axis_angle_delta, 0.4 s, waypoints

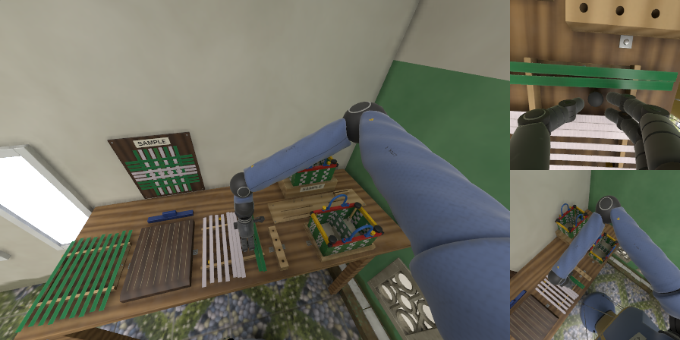R 547 57 46, -1 0 -100, -97 -25 1, 36, tips 0 -30 177, 15 29 178, -15 28 178. Base. Camera 142 0 831, 76 3 -65, 4 -100 0

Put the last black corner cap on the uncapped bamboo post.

position: 0.0 -0.1 -2.5; rotation: 0.67 -0.60 -0.45 0.1; gripper: 3.6; thumb: 0.0 0.0 0.0; index: 0.0 0.0 0.0; middle: 0.0 -0.1 0.0
base: 0.0 0.0 0.0
